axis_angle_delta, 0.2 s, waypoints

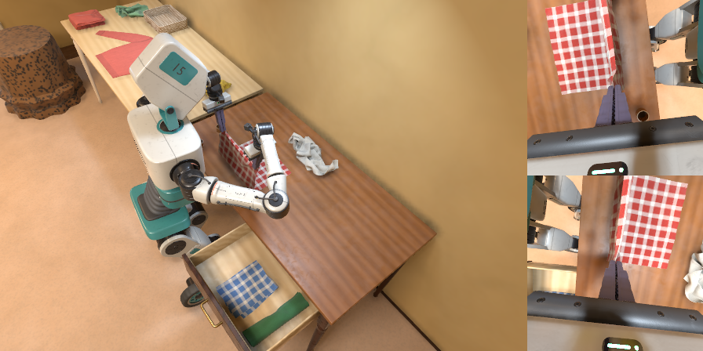R 367 -141 966, 0 21 -98, 100 9 2, 2. L 342 146 965, 3 -21 -98, -100 -9 -1, 2. Base. Camera -144 -1018 2118, 34 54 -77, 87 -50 3

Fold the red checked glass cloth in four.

right position: 2.7 0.4 -1.9; rotation: 0.02 0.94 -0.33 2.2; gripper: 0.0
left position: 3.0 0.4 -1.8; rotation: -0.02 0.91 -0.42 1.7; gripper: 0.5
base: 0.0 0.0 0.0
